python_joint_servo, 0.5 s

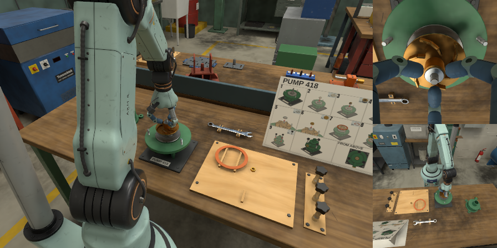R joints -16 9 119 -3 44 -43, 373 106 142, 0 0 -100, 49 87 0, 31, tips 0 -24 132, 20 11 132, -20 11 132. Torso joints 273. Base. Camera -199 -261 653, 71 35 -61, 43 -90 -2
arm.servo_j([-0.274, 0.155, 2.078, -0.059, 0.772, -0.743])
arm.gripper.move(0.031)
arm.move_thumb(0.000, -0.024, 0.132)
arm.move_index(0.020, 0.011, 0.132)
arm.move_middle(-0.020, 0.011, 0.132)
torso.move(0.273)
base.move(0.000, 0.000, 0.000)

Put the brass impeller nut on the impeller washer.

arm.servo_j([-0.193, 0.091, 2.057, -0.038, 0.853, -0.866])
arm.move_thumb(0.000, -0.023, 0.132)
arm.move_index(0.021, 0.012, 0.132)
arm.move_middle(-0.021, 0.012, 0.132)
